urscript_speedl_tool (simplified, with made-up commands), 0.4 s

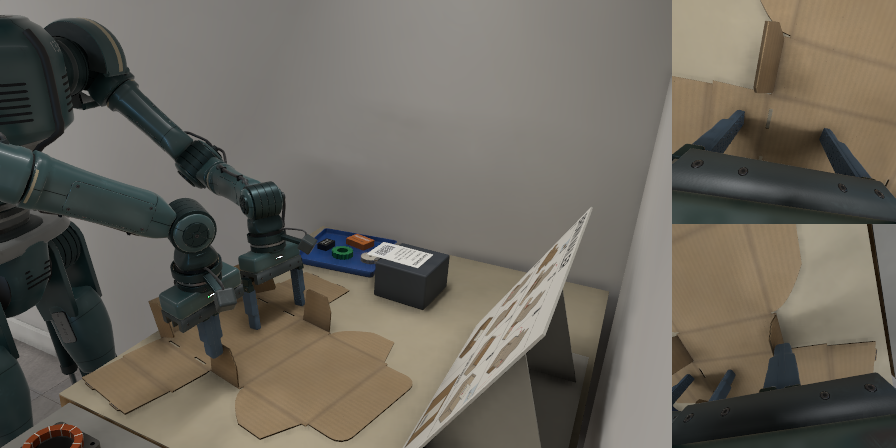R -171 495 734, 9 99 11, -64 14 -75, 0. L -93 542 928, 14 98 -12, -64 0 -76, 104. Base. Camera 1408, 1 37 93, 100 -3 0

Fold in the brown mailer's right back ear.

right: speedl(in_tool([0.000, -0.087, 0.093, 0.14, 0.00, 0.00]), a=5)
right: rq_move(255)
left: speedl(in_tool([0.000, 0.000, 0.000, 0.00, 0.00, 0.00]), a=5)
left: rq_move(13)
set_base([0.000, 0.000, 0.000])
